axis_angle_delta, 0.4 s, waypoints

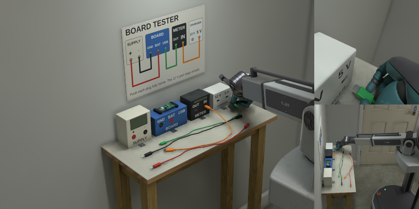R 707 -346 6, 41 8 -91, 5 -100 -7, 0, tips 18 34 105, 19 61 105, 7 33 76, -8 29 69, -17 31 61. Base. Camera -550 1185 1041, 67 -58 -46, -67 -74 -4

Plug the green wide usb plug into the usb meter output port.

position: 1.1 0.0 -0.3; rotation: -0.02 -0.96 0.26 1.9; gripper: 0.0; thumb: 0.0 0.2 -0.1; index: 0.1 -0.4 -0.2; middle: 0.0 0.0 0.1; ring: -0.1 0.0 -0.1; little: 0.1 0.0 0.2
